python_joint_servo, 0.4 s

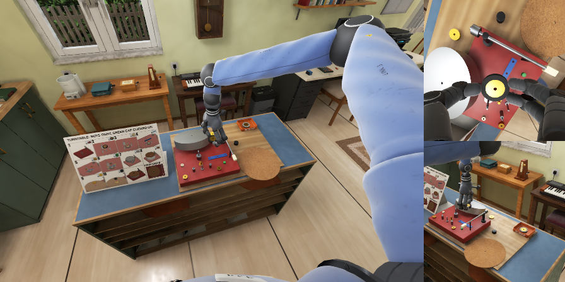R joints 99 26 -114 99 -69 4 -50, 774 -93 1027, 2 -1 -100, -84 -54 -1, 46, tips 0 -35 159, 15 34 160, -15 33 160. Torso joints 863. Base. Head -7 46. Camera 139 -15 1680, 69 -8 -72, -12 -99 0
arm.servo_j([1.732, 0.449, -1.991, 1.725, -1.208, 0.068, -0.874])
arm.gripper.move(0.046)
arm.move_thumb(0.000, -0.035, 0.159)
arm.move_index(0.015, 0.034, 0.160)
arm.move_middle(-0.015, 0.033, 0.160)
torso.move(0.863)
base.move(0.000, 0.000, 0.000)
head.move(-0.118, 0.799)

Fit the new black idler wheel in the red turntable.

arm.servo_j([1.698, 0.400, -1.979, 1.884, -1.199, -0.003, -0.823])
arm.gripper.move(0.031)
arm.move_thumb(0.000, -0.032, 0.158)
arm.move_index(0.015, 0.031, 0.159)
arm.move_middle(-0.015, 0.032, 0.159)
